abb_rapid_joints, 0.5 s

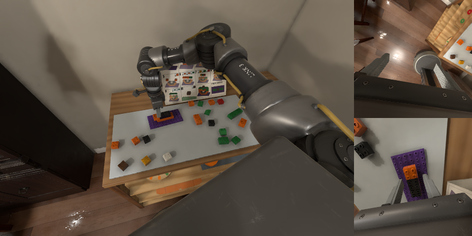R joints 96 19 -113 77 -70 10 -109, 599 -196 81, 0 0 -100, 98 -20 0, 48. L joints 146 39 -138 96 -81 39 132, 495 406 375, 0 0 -100, 0 -100 0, 110. Torso joints 687. Base. Head -30 50. Camera 117 -37 619, 56 -32 -77, -50 -87 0
T_ROB_R: MoveAbsJ [95.8,18.7,-113.1,77.3,-70.4,9.7,-109.3], vmax, fine, tool0;
T_ROB_R: g_MoveTo 47.7;
T_ROB_L: MoveAbsJ [146.1,39.5,-137.9,95.8,-80.8,39.2,131.6], vmax, fine, tool0;
T_ROB_L: g_MoveTo 110.0;
Set_torso [687.1];
Set_base [0.0,0.0,0.0];
Set_head [-30.0,50.0];

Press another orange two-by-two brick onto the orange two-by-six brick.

T_ROB_R: MoveAbsJ [98.3,31.6,-118.5,75.5,-68.2,12.6,-121.5], vmax, fine, tool0;
T_ROB_L: MoveAbsJ [146.2,39.5,-137.9,95.8,-80.9,39.2,131.5], vmax, fine, tool0;
